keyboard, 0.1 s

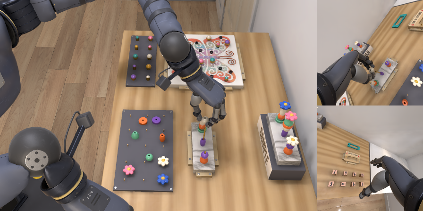R -78 647 299, 0 100 0, 91 0 -41, 96, tips 15 -12 123, 21 106 124, 4 106 125, -13 107 122, -28 104 102. L 127 764 664, 0 100 0, -89 0 45, 13, tips 15 -31 124, 24 -59 125, 6 -60 125, -10 -41 57, -22 -41 51. Camera 890, 0 73 68, 100 0 0

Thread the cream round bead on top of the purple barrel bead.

L> d1 f1 x12
